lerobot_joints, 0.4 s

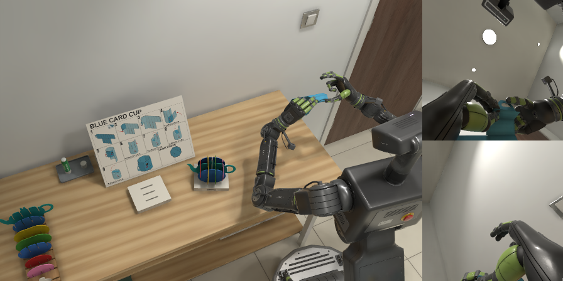R joints 44 37 -43 106 -12 9 134, 509 -12 401, 2 100 5, 80 -5 60, 79, tips 15 -1 124, 24 94 125, 7 93 125, -10 40 66, -21 39 60. L joints 34 21 -30 83 -8 63 43, 496 37 355, 35 -89 29, 47 -10 -88, 0, tips 15 -43 124, 23 -53 125, 6 -53 125, -10 -43 56, -22 -42 51. Torso joints 421. Base. Camera -552 822 1643, 59 -20 -79, -28 -96 3
{"right_j1.pos": 43.9, "right_j2.pos": 36.6, "right_j3.pos": -43.4, "right_j4.pos": 106.5, "right_j5.pos": -11.9, "right_j6.pos": 8.6, "right_j7.pos": 133.5, "right_grip.pos": 82, "right_thumb_x.pos": 14.7, "right_thumb_y.pos": -0.5, "right_thumb_z.pos": 124.2, "right_index_x.pos": 24.0, "right_index_y.pos": 93.9, "right_index_z.pos": 125.2, "right_middle_x.pos": 6.8, "right_middle_y.pos": 93.4, "right_middle_z.pos": 125.1, "right_ring_x.pos": -9.7, "right_ring_y.pos": 40.3, "right_ring_z.pos": 65.8, "right_little_x.pos": -20.9, "right_little_y.pos": 38.7, "right_little_z.pos": 59.7, "left_j1.pos": 34.0, "left_j2.pos": 20.5, "left_j3.pos": -29.8, "left_j4.pos": 82.8, "left_j5.pos": -8.1, "left_j6.pos": 63.3, "left_j7.pos": 43.4, "left_grip.pos": 0, "left_thumb_x.pos": 15.0, "left_thumb_y.pos": -43.2, "left_thumb_z.pos": 123.8, "left_index_x.pos": 23.1, "left_index_y.pos": -53.1, "left_index_z.pos": 125.1, "left_middle_x.pos": 6.1, "left_middle_y.pos": -52.8, "left_middle_z.pos": 124.9, "left_ring_x.pos": -10.3, "left_ring_y.pos": -42.9, "left_ring_z.pos": 55.9, "left_little_x.pos": -22.1, "left_little_y.pos": -42.3, "left_little_z.pos": 50.7, "t1.pos": 421.1, "forward.pos": 0.0, "left.pos": 0.0, "turn_left.pos": 0.0}

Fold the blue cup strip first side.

{"right_j1.pos": 43.6, "right_j2.pos": 36.6, "right_j3.pos": -43.3, "right_j4.pos": 106.8, "right_j5.pos": -11.9, "right_j6.pos": 8.4, "right_j7.pos": 133.3, "right_grip.pos": 82, "right_thumb_x.pos": 15.2, "right_thumb_y.pos": 0.1, "right_thumb_z.pos": 124.3, "right_index_x.pos": 23.9, "right_index_y.pos": 94.1, "right_index_z.pos": 125.2, "right_middle_x.pos": 6.4, "right_middle_y.pos": 93.3, "right_middle_z.pos": 125.1, "right_ring_x.pos": -9.7, "right_ring_y.pos": 40.4, "right_ring_z.pos": 65.3, "right_little_x.pos": -20.6, "right_little_y.pos": 38.6, "right_little_z.pos": 59.8, "left_j1.pos": 34.0, "left_j2.pos": 20.6, "left_j3.pos": -29.8, "left_j4.pos": 82.9, "left_j5.pos": -8.1, "left_j6.pos": 63.3, "left_j7.pos": 43.5, "left_grip.pos": 0, "left_thumb_x.pos": 19.8, "left_thumb_y.pos": -77.9, "left_thumb_z.pos": 103.6, "left_index_x.pos": 19.1, "left_index_y.pos": -34.3, "left_index_z.pos": 115.6, "left_middle_x.pos": 4.8, "left_middle_y.pos": -35.2, "left_middle_z.pos": 114.8, "left_ring_x.pos": -10.4, "left_ring_y.pos": -43.1, "left_ring_z.pos": 55.9, "left_little_x.pos": -21.7, "left_little_y.pos": -42.3, "left_little_z.pos": 50.6, "t1.pos": 421.1, "forward.pos": 0.0, "left.pos": -0.1, "turn_left.pos": 0.0}
